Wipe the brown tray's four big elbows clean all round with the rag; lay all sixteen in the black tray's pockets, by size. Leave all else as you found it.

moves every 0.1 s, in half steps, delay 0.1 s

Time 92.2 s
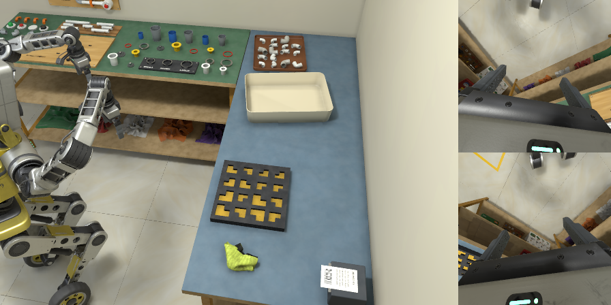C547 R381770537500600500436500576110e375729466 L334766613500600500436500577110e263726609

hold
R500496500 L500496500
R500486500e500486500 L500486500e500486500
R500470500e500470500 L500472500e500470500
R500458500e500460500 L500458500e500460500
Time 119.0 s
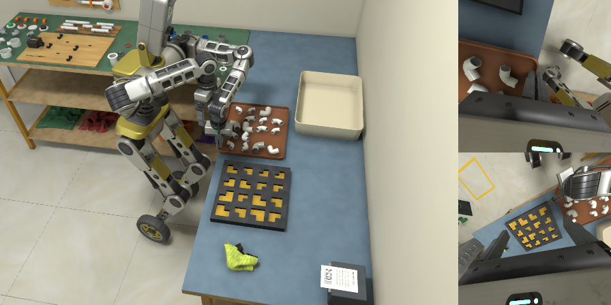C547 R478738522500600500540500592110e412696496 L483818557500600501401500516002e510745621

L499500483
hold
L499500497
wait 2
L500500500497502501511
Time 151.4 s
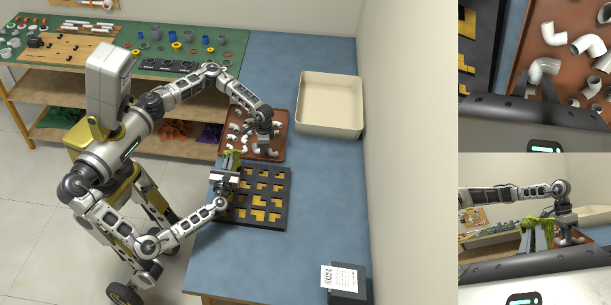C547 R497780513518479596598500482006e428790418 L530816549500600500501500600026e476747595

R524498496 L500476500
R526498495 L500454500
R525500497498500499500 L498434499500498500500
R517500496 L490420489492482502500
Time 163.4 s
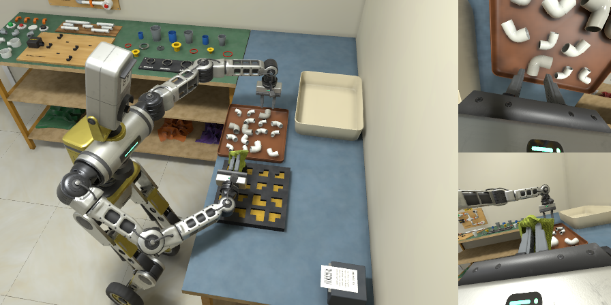C547 R503780512517479596598500482006e431788422 L539807612500600500401500515040e468748603

L502510501
L500504500
hold
hold
L502512501
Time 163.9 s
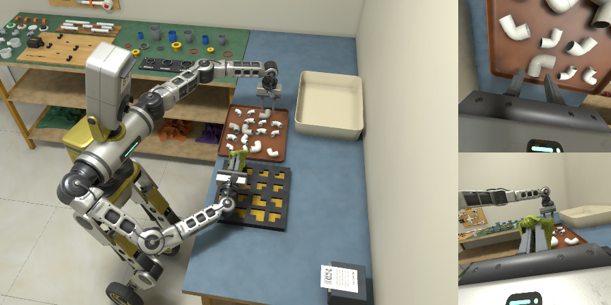C547 R503779512517479596598500482006e431788422 L539808613500600500401500515040e468748603

L502526501
L502532501
L500528500e507500497
L500520500e503496499
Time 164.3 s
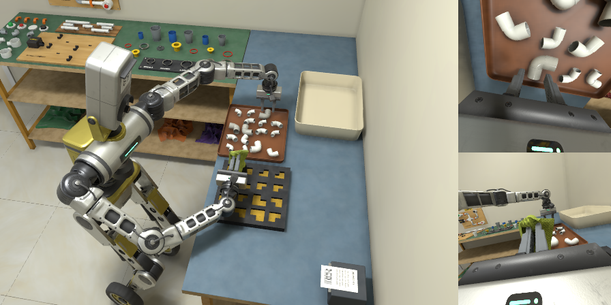C547 R503779512517479596598500482006e431788422 L540813613500600500401500515040e469749602

L500512500
L500506500
L500502500500500500460
hold
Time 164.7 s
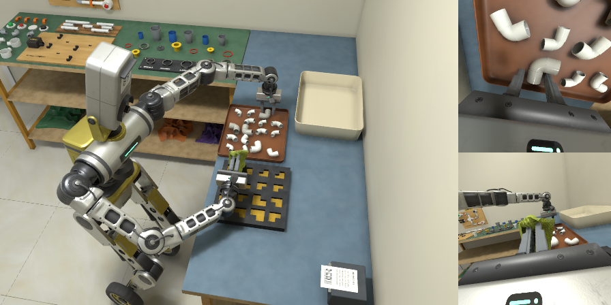C547 R503779512517479596598500482006e431788422 L539816613500600500401500515040e469749602

hold
hold
L500498500
L500488500
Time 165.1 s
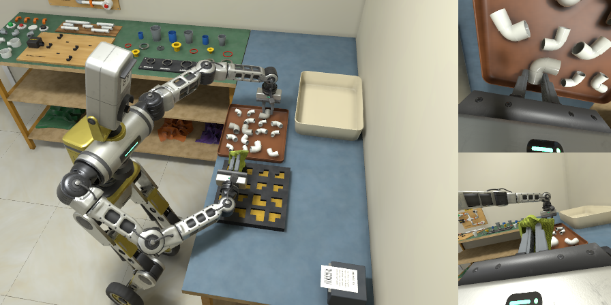C547 R503779512517479596598500482006e431788422 L539816613500600500401500515026e469749602

L500472500
L500448500
L497428493497500501500
L488420467492500502500
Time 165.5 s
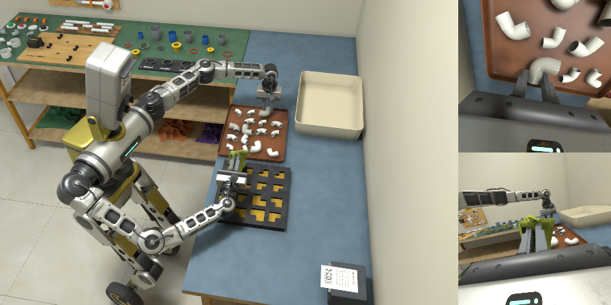C547 R503779512517479596598500482006e431788422 L540808613500600500401500515026e468747603

L476426436486500503500
L466444406481498505500
L459460388475498506500
L457466379472498507500
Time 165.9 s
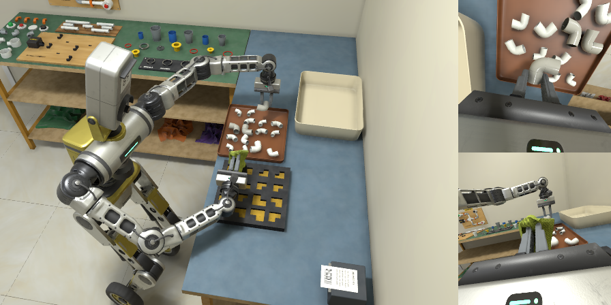C547 R503779512517479596598500482006e431788422 L534794597498599489401500514026e462746607

L456466377471498505500
L455466376471496505500
L455466376472496507500
L456466374472498507500
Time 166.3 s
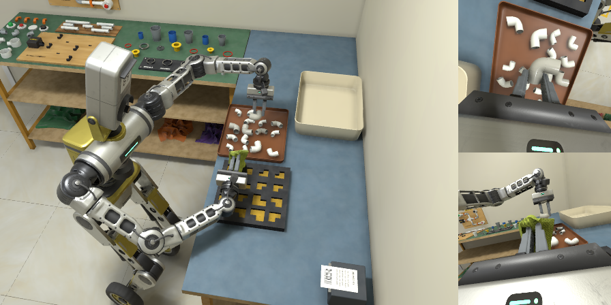C547 R503779512517479596598500482006e431788422 L524786572495595470401499512026e459746609

L456466374470498507500
L456466377470498507500
L455464378471498508500
L457464379472498507500
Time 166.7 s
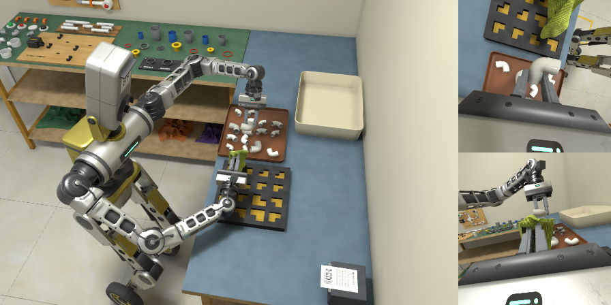C547 R503779512517479596598500482006e431788422 L514778546491587451401497512026e459746609

L462468387474498505500
L470476416480498506500
L480484445485500505500
L491492473
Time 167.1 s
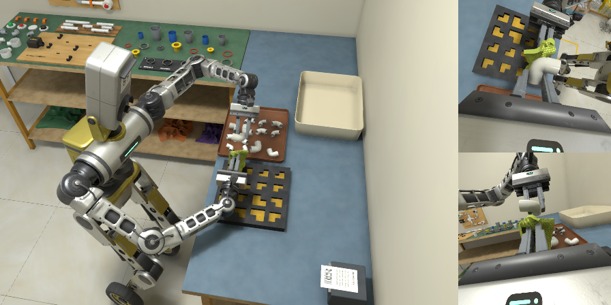C547 R503779512517479596598500482006e431788422 L507772525489578438401494511026e462745607

hold
L501500498
hold
R501500503 L500502496
R502500515 L496512476500498500500
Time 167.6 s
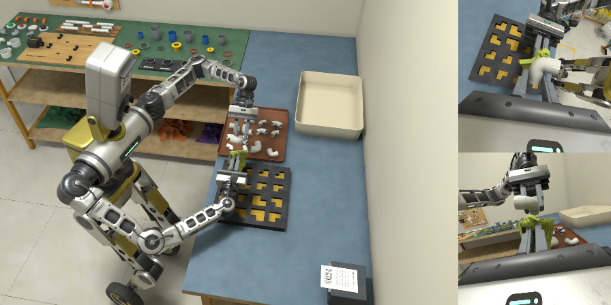C547 R503779512517479596598500482006e431788422 L506772523488577437401494512026e462745607

R501498524 L491522457501496503500
R496490507 L488518469503482514500
R487484483 L487508494505464529500
R480480478 L483502508513446541500
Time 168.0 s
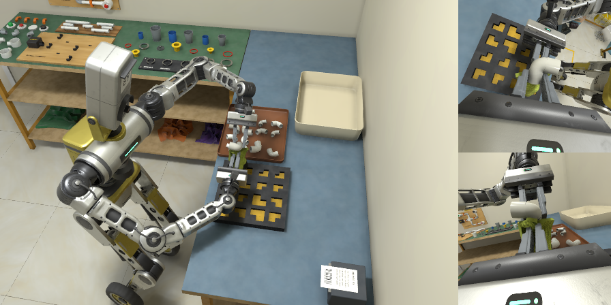C547 R503779514517480596598500482006e431788421 L504775517489577437401487502026e464746606

R478484486 L478502510522434549500
R479486489 L476498509527426552500
R481484488 L474496505530422551500
R486486489498500499500 L474492500531418549500
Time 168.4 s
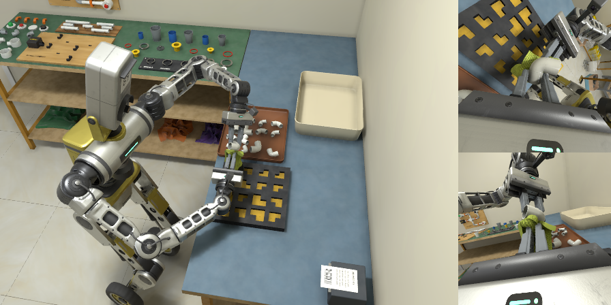C547 R498775510517479596598500482006e429788416 L499775519491583444423459452026e464745606

R490488489496500500500 L476490497531416545500
R492490490489500503500 L479490492529414541500
R493492493482500503500 L480490487525412539500e526484476
R494484494479500504500 L485492486524422534500e529482476
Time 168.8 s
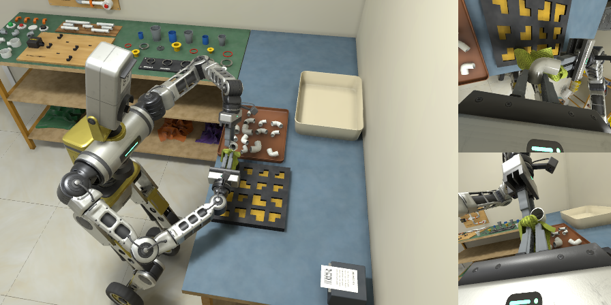C547 R496773508518486597598500482006e429783410 L494772518493591458482458411026e468743603

R498476496479500504500 L490494486523438524500e531482472
R503472499479500504500 L494496491519460512500e526486474
R506474501482500503500 L498498499513486501500e516490482
R510488499 L504500505505524491500
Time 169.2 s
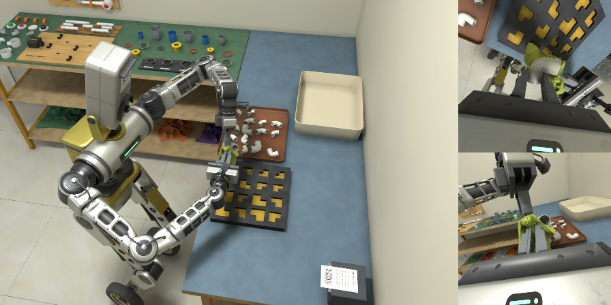C547 R496768507518501598598500482006e433770405 L492771516495595470523472407026e474740597

R514506497500500500500 L509504512498558485500
R512516496506500499500 L514508516492576479500
R507516497506500499500 L518506516490584475500
R504516498508500498500 L521506511489588472500
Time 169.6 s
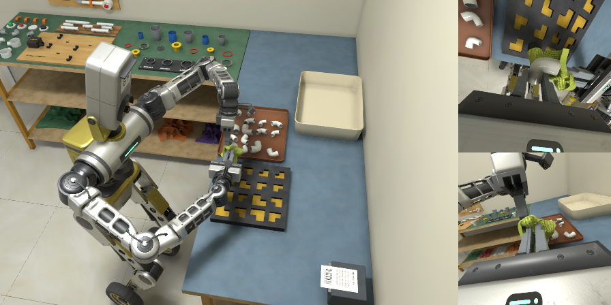C547 R498769507518501598598500482006e433772406 L495772519495595470479470407026e472741599

R503518499511500497500 L524506508486590470500
R505516503510500499500 L526504504484592469500
R506510506510500499500 L526504500485592467500e495500504
R509506508510500499500 L525502494486592466500
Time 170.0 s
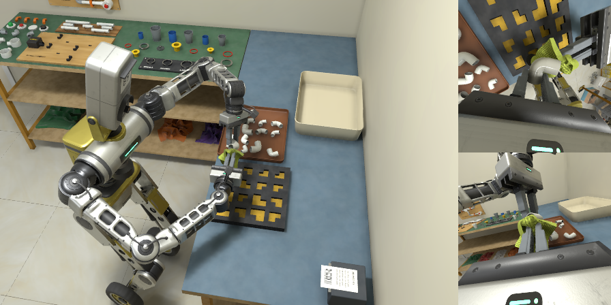C547 R499772507518494598598500482006e431779410 L500773520494593465421474445026e471743600

R510506511508500498500 L523500489487592464500
R515506509 L522498488492586464500
R521508504 L520496487493580465500
R526506500 L514496485496574469500
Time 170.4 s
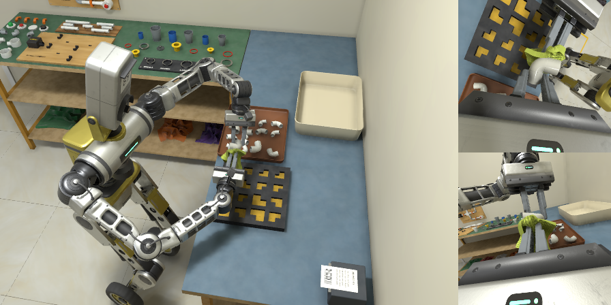C547 R501774508517489598598500482006e433781414 L505773518493592461400496507026e473743598

R530502497497500501500 L512494484498566473500
R525488494489500503500 L506496490505544480500
R515474495482500503500 L502498497514520490500
R501474498480500502500 L499498502517492499500
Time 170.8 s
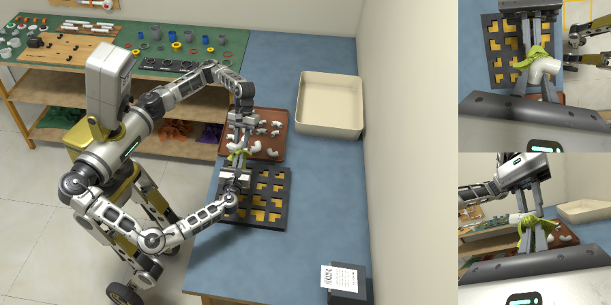C547 R507772507518495598598500482006e436775415 L507772516494594465412512546026e477742594

R490480501482500503500 L496500507516470508500
R479490504486500503500 L493502512513450513500e498486499
R472496507490500501500e498474477 L489502514512436515500
R479500504490500501500 L484500514511424516500
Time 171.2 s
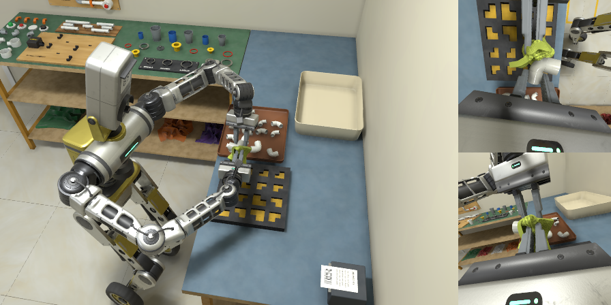C547 R504769507518507598598500482006e436767410 L506772518495597475403502524026e477740593

R486498501489500503500 L481498512513416517500
R497502498486500503500 L477500511513406517500
R500500496483500504500 L474498508516402517500
R497496498485500502500 L476496504513408513500
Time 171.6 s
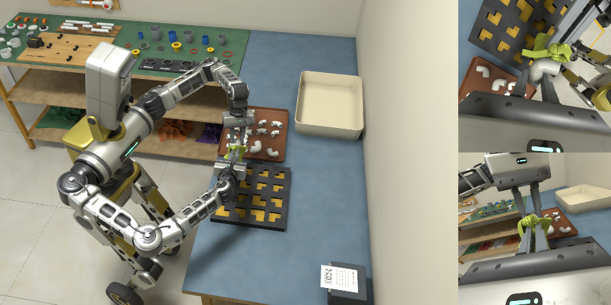C547 R502769506518516597598500482006e437760407 L502772520497598482408491462026e477739594

R488492500486500503500 L478496501513418510500
R480494506486498503500 L480496495512422507500
R479496511486500503500 L479496492513424506500
R483492513485500502500 L483496489515424502500
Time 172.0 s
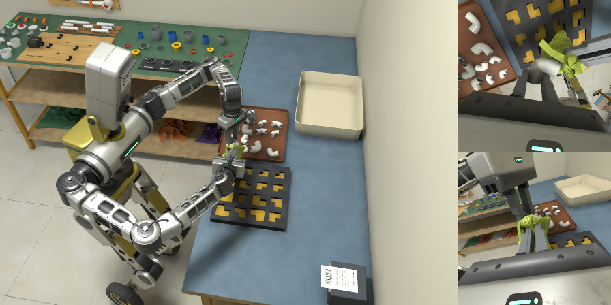C547 R500767506517527595598500482006e437751405 L497771520498600491446492416026e479737591

R490486513482500503500 L485496491516432501500
R497484508479500504500 L493496496515470498500
R503488507482498503500 L502496501513506498500
R504494505489498503500 L503496502507514500500
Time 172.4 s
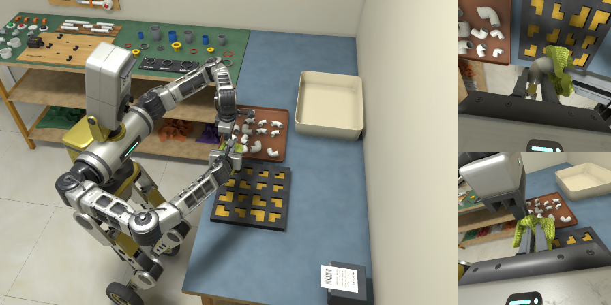C547 R498765508517540590598500482006e438739408 L495771519500600502477502403026e482734586

L502498501503508499500
R499500502500500500500
hold
L499500497
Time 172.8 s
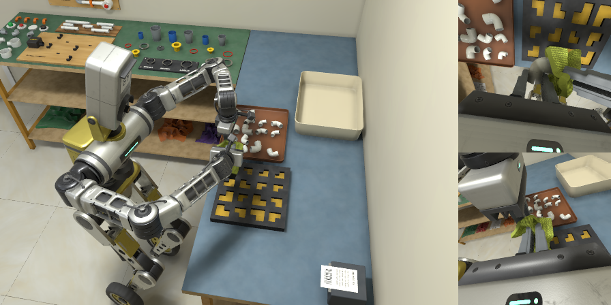C547 R498764509516543589598500482006e438738409 L495770520501600505472505404026e482734585

hold
hold
R502500504 L501498498498502499500
R507498519 L503498499500512500500
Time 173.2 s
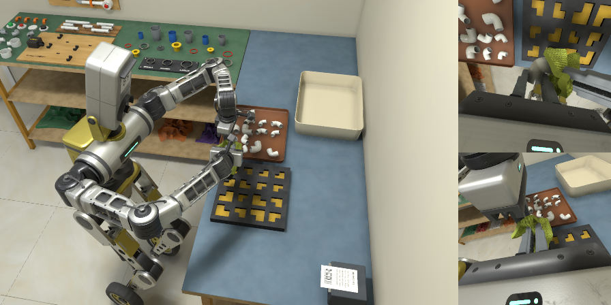C547 R499764509516543589598500482006e439738409 L495770519501600505472505404026e482734585

R514496534 L506498501499524502500
R519500545504500500500 L511500502493542503500e494502510
R525510539508500498500 L515498502489558503500e489504517
R533514516511500497500 L520498505490570501500
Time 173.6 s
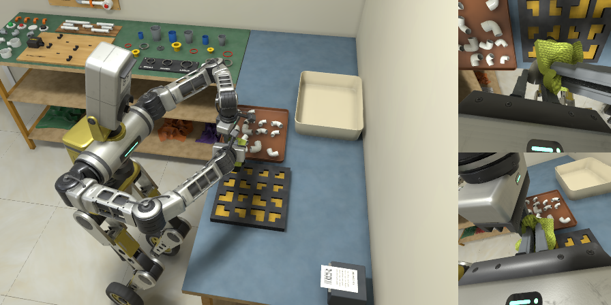C547 R502763515516541590598500482006e442740416 L497771520500600504451503413026e482735587

R534514490510500499500 L521500504490572501500
R520510475507500500500 L516500501493554500500
R499506471506500499500 L507500500496528500500
R481500470 L500498500498502499500
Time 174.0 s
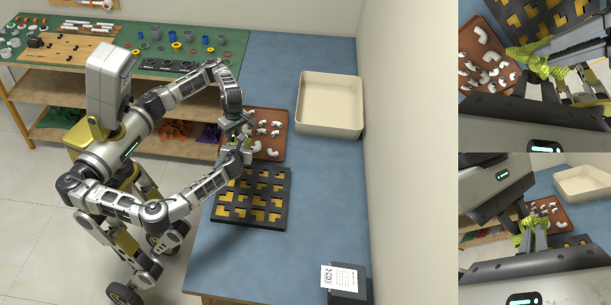C547 R507765513517535592598500482006e442746415 L500771521499600498419498442026e481737588

R474498470503500499500 L499502506498488499500
R478502467511500497500 L511514535500494500500
R487510468521498496500 L530528566500508500500
R496528491536498494500 L554542580500526500500
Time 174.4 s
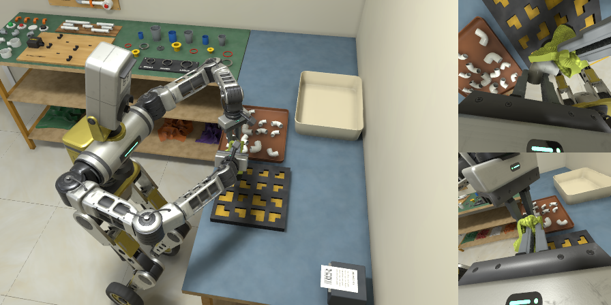C547 R502765506518529594598499482006e438752407 L502773526500600497420498440026e477739594

R500546519549498493500e482636522 L573548580501540498500
R504556531553500490500e477646549 L581552578503546499500
R504550528550502491500e474634569 L581552578504548498500
R502538520537502493500 L581552578502548497500
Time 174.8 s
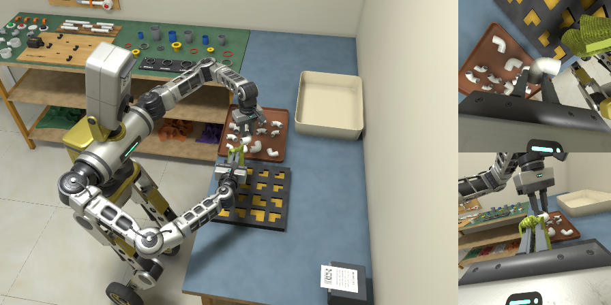C547 R503775509517495598598500483006e433781416 L517783543499600498406498466026e473743599

R499526513524500496500 L583552579501548498500
R500512507511500497500 L584552578503550499500
L580554573504548498500
L565560559502538497500
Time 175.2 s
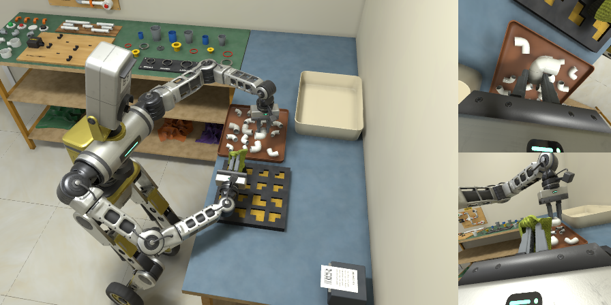C547 R503779512518479596598500482006e431788422 L535794560499600499400499501026e475746597

L548566541501528498500e516508486
L527564521501516498500
L510556506
L501548498
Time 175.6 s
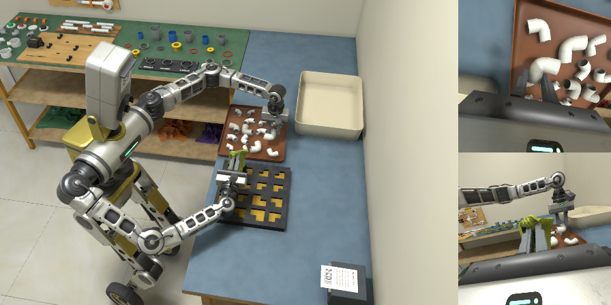C547 R503779512518479596598500482006e431788422 L543808567500600500402500518026e477748595

L499538497
L499526497
L500514500500500500514
L501506498
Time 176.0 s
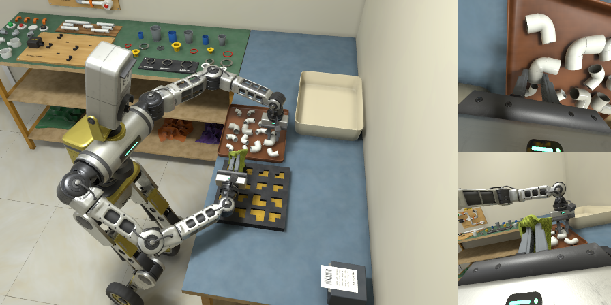C547 R503780512518479596598500482006e431788422 L543815567500600500402500518026e477750594

hold
L500500500
L500498500
L500488500
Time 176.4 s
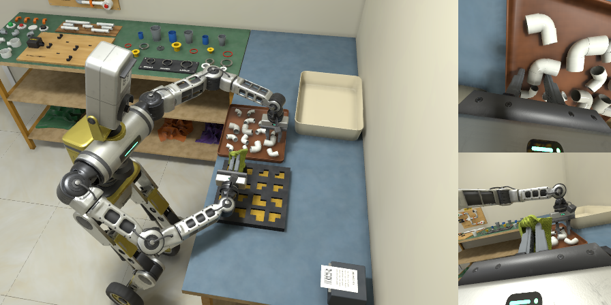C547 R503780512518479596598500482006e431788422 L543816567500600500402500518040e477750594

L500476500
L498456499500494500500
L497444498500482500500
L493458496500456500500
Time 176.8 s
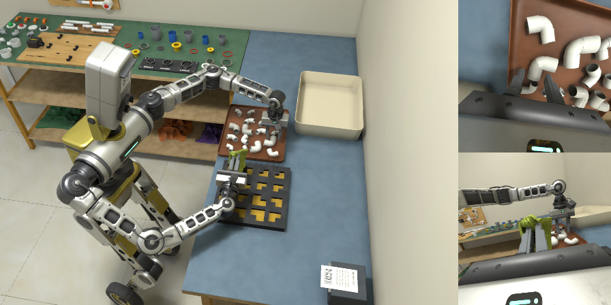C547 R503780512517479596598500482006e431788422 L543809567500600500401500514040e476748595

L488484493500432500500
L487498490500420500500
L486500489499416502500
L486500489500416500500
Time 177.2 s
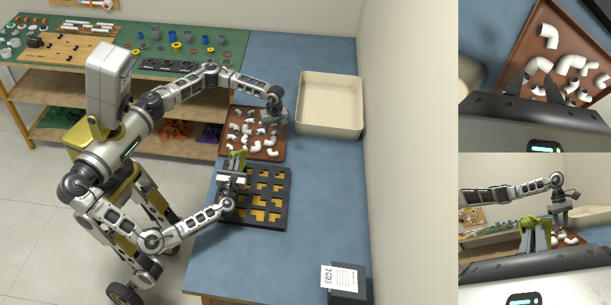C547 R503780512517479596598500482006e431788422 L541805565500600500406500465040e475748596

L485500491500416500500
L485500491500416500500e495494509
L485502491500418500500
L487504490500422500500
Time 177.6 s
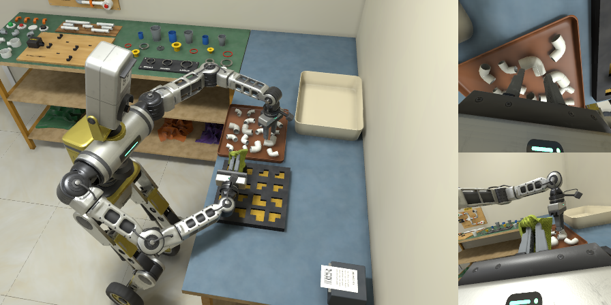C547 R503779512518479596598500482006e431788422 L538805563500600500444500417040e474747598

L489508491500430500500
L494512494500452500500
L497516498500478500500
L498512499500492500500
